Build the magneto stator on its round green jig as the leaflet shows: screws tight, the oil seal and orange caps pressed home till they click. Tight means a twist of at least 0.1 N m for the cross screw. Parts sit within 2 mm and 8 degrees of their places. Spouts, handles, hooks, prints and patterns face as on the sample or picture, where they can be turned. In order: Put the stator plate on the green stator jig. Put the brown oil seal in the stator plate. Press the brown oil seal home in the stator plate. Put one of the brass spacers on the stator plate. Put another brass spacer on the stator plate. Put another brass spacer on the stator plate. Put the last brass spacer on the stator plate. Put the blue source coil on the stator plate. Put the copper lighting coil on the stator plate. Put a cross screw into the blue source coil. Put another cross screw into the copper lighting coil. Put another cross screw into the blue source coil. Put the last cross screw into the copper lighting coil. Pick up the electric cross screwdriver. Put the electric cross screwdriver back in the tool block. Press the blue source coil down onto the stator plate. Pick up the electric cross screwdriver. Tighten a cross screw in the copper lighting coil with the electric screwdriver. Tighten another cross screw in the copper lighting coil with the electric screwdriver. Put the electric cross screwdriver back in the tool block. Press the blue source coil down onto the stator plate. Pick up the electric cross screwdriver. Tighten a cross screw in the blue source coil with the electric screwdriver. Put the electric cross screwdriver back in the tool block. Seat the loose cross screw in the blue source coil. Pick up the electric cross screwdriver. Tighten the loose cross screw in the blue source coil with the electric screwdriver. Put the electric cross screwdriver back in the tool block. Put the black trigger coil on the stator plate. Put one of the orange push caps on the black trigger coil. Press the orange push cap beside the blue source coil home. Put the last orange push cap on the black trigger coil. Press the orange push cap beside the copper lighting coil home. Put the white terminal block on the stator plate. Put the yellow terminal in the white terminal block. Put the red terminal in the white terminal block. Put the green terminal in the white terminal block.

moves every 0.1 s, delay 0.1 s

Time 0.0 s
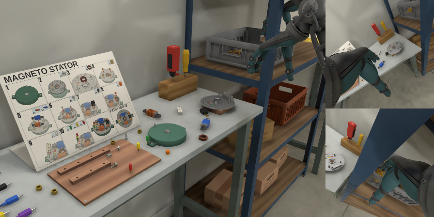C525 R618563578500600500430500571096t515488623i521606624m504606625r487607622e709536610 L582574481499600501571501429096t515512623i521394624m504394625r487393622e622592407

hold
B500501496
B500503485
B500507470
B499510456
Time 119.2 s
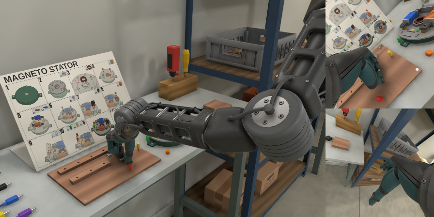C525 R634591517500600500474500597096t515488623i521606624m504606625r487607622e725529525 L468631448499600501552501414001t517466607i519443607m506457571r490460564e546563369

hold
Lt500502500i500498500
Lt500505501i499495500
Lt500505500
Lt500504501
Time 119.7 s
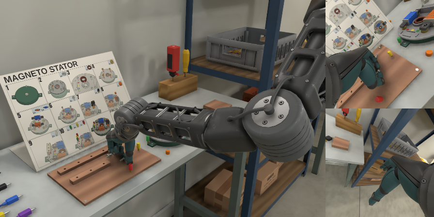C525 R634591517500600500474500597096t515488623i521606624m504606625r487607622e725529525 L468631448499600501552502414007t517470607i518439607m506457571r490460564e546563369

L500501500t500502500
Lt500502500i500499500
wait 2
L500494501
L499484502500497500500
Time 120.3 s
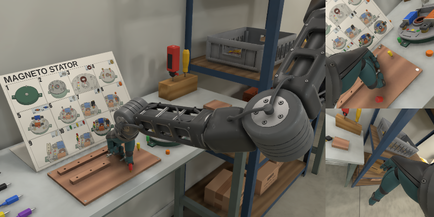C525 R634591517500600500474500597096t515488623i521606624m504606625r487607622e725529525 L468630448499600501552501414011t517473606i518438607m506457571r490460564e546563369

L496480505500492500500t500498500i500498500m500500501r500500501
L494487509500487500500m500500502r500500502
L493495512500483500500t500498500
L492498514500482500500m500500502
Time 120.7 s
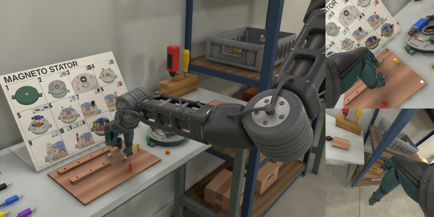C525 R634591517500600500474500597096t515488623i521606624m504606625r487607622e725529525 L466625451499600501566501425010t517471607i518436607m506457573r490460565e546564371

L492499514500482500500
L492500513500481500500
L493503512500483500500e500512518
L495507510500487500500
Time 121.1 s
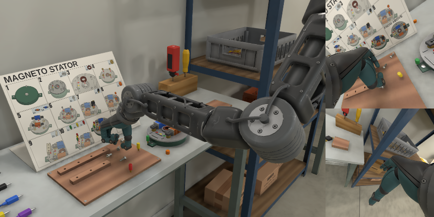C525 R634591517500600500474500597096t515488623i521606624m504606625r487607622e724529525 L462625457500600501583501445009t517471607i518436607m506457574r490460565e547570378

L496508506500492500500
hold
hold
hold
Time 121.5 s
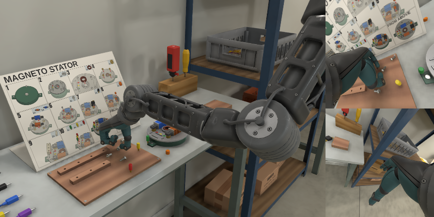C525 R634591517500600500474500597096t515488623i521606624m504606625r487607622e725529525 L461627458500600501587501451009t517471607i518436607m506457574r490460565e547572381

L500500501
hold
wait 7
L499499500
hold
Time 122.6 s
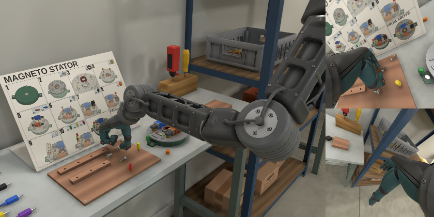C525 R634591517500600500474500597096t515488623i521606624m504606625r487607622e725529525 L461627459500600501587501450009t517471607i518436607m506457574r490460565e547572381

hold
hold
L501505502500499500500
L501509504
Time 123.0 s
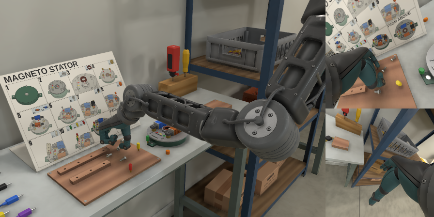C525 R634591517500600500474500597096t515488623i521606624m504606625r487607622e725529525 L461628459500600501587501451009t517471607i518436607m506457574r490460565e547572382

L501511503
L500509500
L500505500
hold
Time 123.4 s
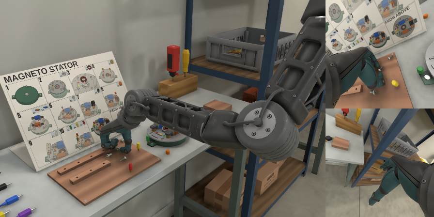C525 R634591517500600500474500597096t515488623i521606624m504606625r487607622e725529525 L461631459500600501587501451009t517471607i518436607m506457574r490460565e547573383

hold
hold
Lt500495500i500504501
hold
Li500505500
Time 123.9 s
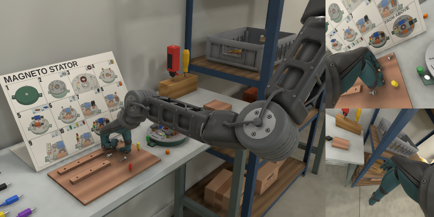C525 R633591517500600500474500597096t515488623i521606624m504606625r487607622e725529525 L461631460500600501587501451005t517467607i518439608m506457574r490460565e547573383

Li500505500
Lt501499500i501505500
Lt501503500i501505500
Lt500501499i500501499
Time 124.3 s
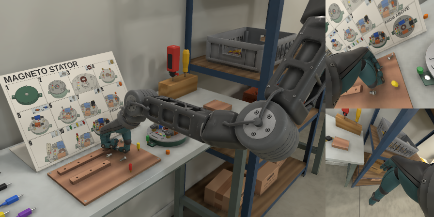C525 R633591517500600500474500597096t515488623i521606624m504606625r487607622e725529525 L461631460500600501587501451001t518467607i519443608m506457574r490460565e547573383

Lm500500499r500500499
Lt500497499i500500499m500500498
Li500501500r500500498
hold
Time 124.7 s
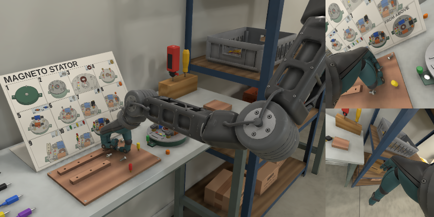C525 R634591517500600500474500597096t515488623i521606624m504606625r487607622e725529525 L462631460500600501587501451001t517466606i519444607m507457572r490460564e547573383

Lm500500499
Lt500499500
hold
hold
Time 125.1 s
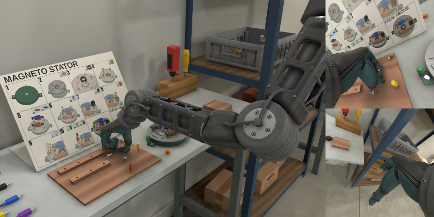C525 R634591517500600500474500597096t515488623i521606624m504606625r487607622e725529525 L462631460500600501587501451001t518466606i519444608m507457572r490460563e547573383

hold
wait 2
L505500496
L510501492
L512501490
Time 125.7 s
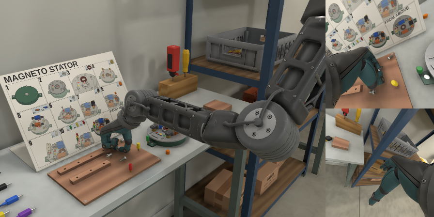C525 R633591517500600500474500597096t515488623i521606624m504606625r487607622e725529525 L463631459500600501587501451001t518466607i519444608m507457572r490460563e549573381

L512501491
L512501491499499500500
L512501491
L512501491500497500500
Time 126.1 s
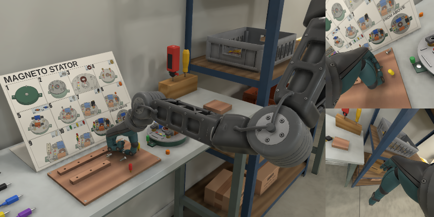C525 R633591517500600500474500597096t515488623i521606624m504606625r487607622e725529525 L468631455499600500588501452001t518466607i519444608m507457572r490460563e553574377

L513501491500494500500
L513501491500492500500
L512500491500491500500
L512500491500490500500
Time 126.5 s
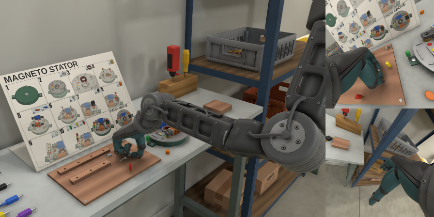C525 R634591517500600500474500597096t515488623i521606624m504606625r487607622e725529525 L473631451499600501592501460001t518466607i519444608m507457572r490460563e561576376

L512500492500490500500
L512500493500490500500
L511500492500490500500
L511500492500491500500
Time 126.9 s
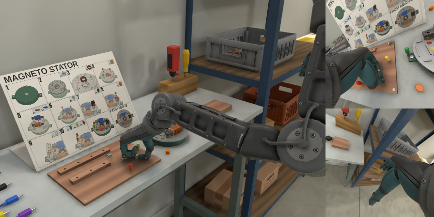C525 R634591517500600500474500597096t515488623i521606624m504606625r487607622e725529525 L478631447499600501597501474001t518466607i519444608m507457572r490460563e568579376

L510500493500492500500
L507500496499495500500
hold
L500500500
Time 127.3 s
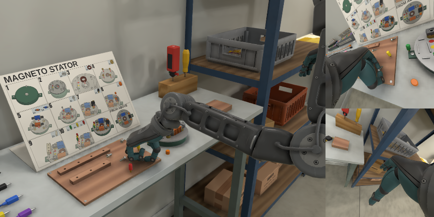C525 R634591517500600500474500597096t515488623i521606624m504606625r487607622e725529525 L482632445499600500599501483001t518466607i519444608m507457572r490460563e572581377

hold
hold
Li500501500
Lt500501500i500499500
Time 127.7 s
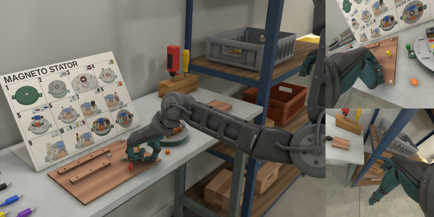C525 R634591517500600500474500597096t515488623i521606624m504606625r487607622e725529525 L481632445499600500599501483001t518466607i519444608m507457572r490460563e572581377

Lt500504501i500497500
Lt500506501i499494500
Lt499509500i498489500m500500501r500500501
Li499491500m500500502r500500502
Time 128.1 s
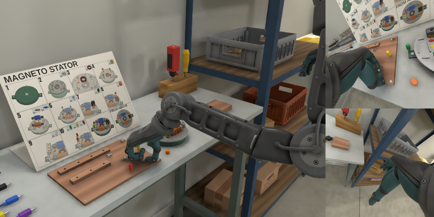C525 R634591517500600500474500597096t515488623i521606624m504606625r487607622e725529525 L481631445499600500599501483010t517472607i518437608m507457572r490460564e572581377

Lt500503499
Lm500500502
Lr500500501
Lt500499500
hold
L500498500
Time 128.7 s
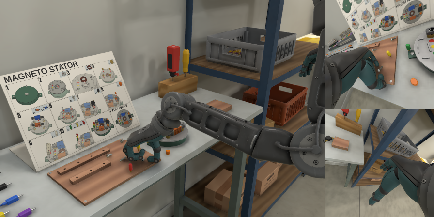C525 R634591517500600500474500597096t515488623i521606624m504606625r487607622e725529525 L481632445499600500599501483016t517475606i517432608m507457574r490460566e572581377

L499489500500498500500
L497479500500496500500
L494479502500491500500e494502508
L490485503500485500500e492506516
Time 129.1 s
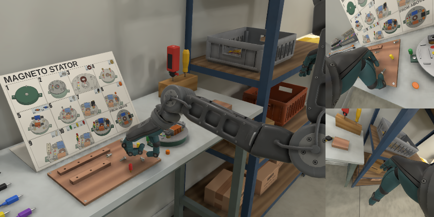C525 R634591517500600500474500597096t515488623i521606624m504606625r487607622e725529525 L480625445499600500600501490016t517475606i517432608m507457574r490460566e571581378

L488492504500482500500
L489496503500482500500
L489499503500483500500
L489500503500483500500
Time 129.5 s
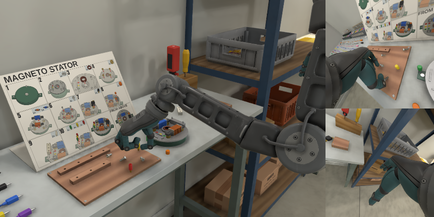C525 R634591517500600500474500597096t515488623i521606624m504606625r487607622e725529525 L476623446500600501599500516016t517475606i517432608m507457574r490460566e568585388

L488500503500483500500
L489500503500483500500
L489500503499482500500
L489500503499482500500
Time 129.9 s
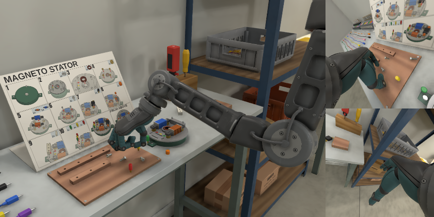C525 R634591517500600500474500597096t515488623i521606624m504606625r487607622e725529525 L471623447500600501591500541016t517475606i517432608m507457574r490460566e565587399

L489500503500483500500e487500522
L489500502500483500500
L489500502500483500500
L488500503500483500500
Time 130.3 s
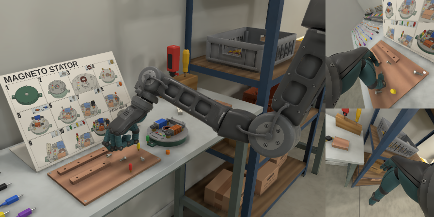C525 R634591517500600500474500597096t515488623i521606624m504606625r487607622e725529525 L466623448500600501578499563016t517475606i517432608m507457574r490460566e559587409

L489500503499483500500
L489500503499482500500
L488502503500482501500
L489504503500483501500
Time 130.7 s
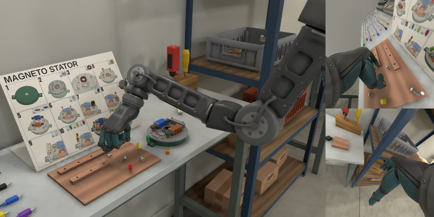C525 R634591517500600500474500597096t515488623i521606624m504606625r487607622e725529525 L461624449500600501558499581016t517475606i517432608m507457574r490460566e554584420

L492510502500487500500
L494513501500491500500
L497510500
L499504500500499500500
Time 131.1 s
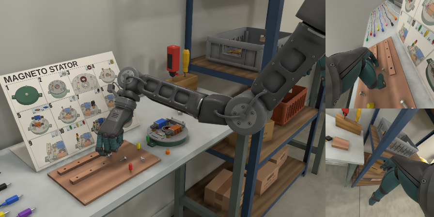C525 R634591517500600500474500597096t515488623i521606624m504606625r487607622e725529525 L459628450500600501546499589016t517475606i517432608m507457574r490460566e550582426

hold
hold
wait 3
L498504501
L497509502500501500500
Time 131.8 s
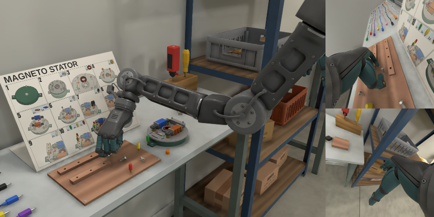C525 R634591517500600500474500597096t515488623i521606624m504606625r487607622e725529525 L459628450500600501546499589016t517475606i517432608m507457574r490460566e550582426

L497510502
L499509501500501500500
L500506500
hold
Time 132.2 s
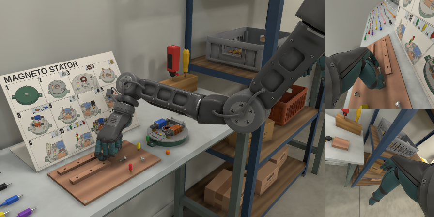C525 R634591517500600500474500597096t515488623i521606624m504606625r487607622e725529525 L458632451500600501547499588016t517475606i517432608m507457574r490460566e550582427

hold
Lt500495500i500505500
hold
hold
Li500504501
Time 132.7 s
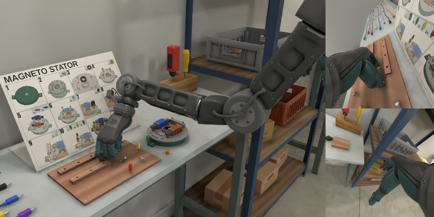C525 R634591517500600500474500597096t515488623i521606624m504606625r487607622e725529525 L458632451500600501547499588009t517471606i518436607m507457574r490460566e550582427

L500500500t500498500i500504501
Li500505500
Lt500501499i500501499
Lm500500498r500500499
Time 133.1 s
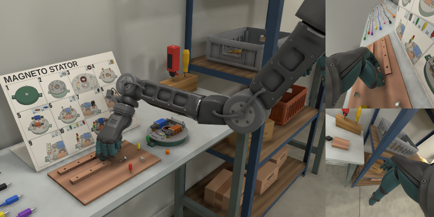C525 R633591517500600500474500597096t515488623i521606624m504606625r487607622e725529525 L458632450500600501547499588007t517470607i518439608m507457574r490460566e550582427

Li500500499r500500498
Lt501499500i500501500m500500498
hold
Lm500500499r500500499
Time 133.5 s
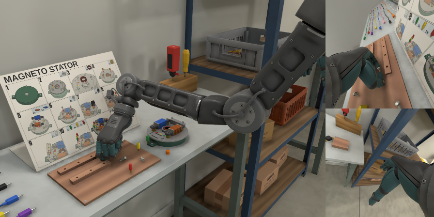C525 R634591517500600500474500597096t515488623i521606624m504606625r487607622e725529525 L458632451500600501547499588008t517470606i518439607m507457572r490460564e550582427

hold
hold
hold
hold
hold
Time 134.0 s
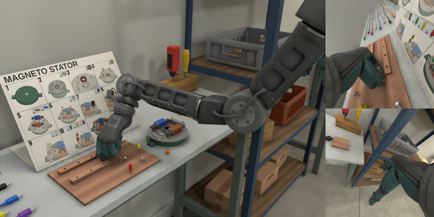C525 R634591517500600500474500597096t515488623i521606624m504606625r487607622e725529525 L458632451500600501547499588007t518470606i518439608m507457572r490460563e550582427

hold
L500492499500501500500
L500485496500503500500
L498484488500507500500i500501500
L497487481500513500500
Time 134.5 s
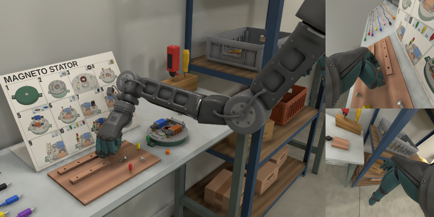C525 R634591517500600500474500597096t515488623i521606624m504606625r487607622e725529525 L458628450500600501550499586007t518470606i518439608m507457571r490460563e551583424

L496493476500516500500e505504466
L496498475500518500500e506503464
L495500474500518500500
L496500474500518500500
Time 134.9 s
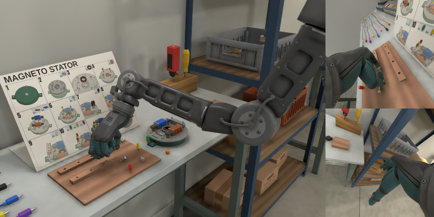C525 R634591517500600500474500597096t515488623i521606624m504606625r487607622e725529525 L456625440500600501569499572007t518470606i518439608m507457571r490460563e553584409

L496500474500518500500t499499500
L496500474500518500500
L495500474500518500500t500499500
L496500474500518500500i500502499
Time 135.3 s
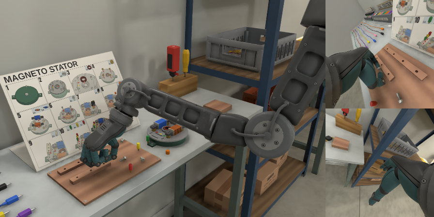C525 R634591517500600500474500597096t515488623i521606624m504606625r487607622e725529525 L454625428500600500586500551007t517470607i518439608m507457571r490460563e557583396

L496499474500518500500
L496500474500517500500
L495500474501517500500
L496502475501517500500
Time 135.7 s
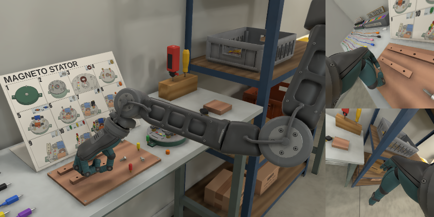C525 R634591517500600500474500597096t515488623i521606624m504606625r487607622e725529525 L452625418500600500596500527007t518470607i518439608m507457571r490460563e559580384

L496507477500516501500
L497512482500513500500
L499514489500507500500
L499513496
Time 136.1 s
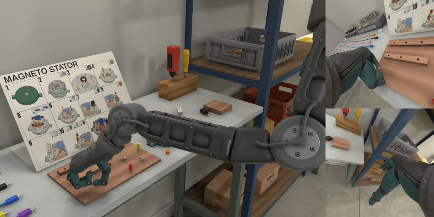C525 R634591517500600500474500597096t515488623i521606624m504606625r487607622e725529525 L450628409500600501600500506007t518470607i518439608m507457571r490460563e560576376

L501509500500501500500
hold
L500501500
L500501500
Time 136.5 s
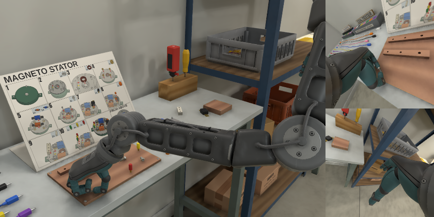C525 R634591517500600500474500597096t515488623i521606624m504606625r487607622e725529525 L450631408499600500600501504007t518470607i518439608m507457571r490460563e560577377

Li500501500
hold
Lt500501500i500499500
Lt500504500i500497500
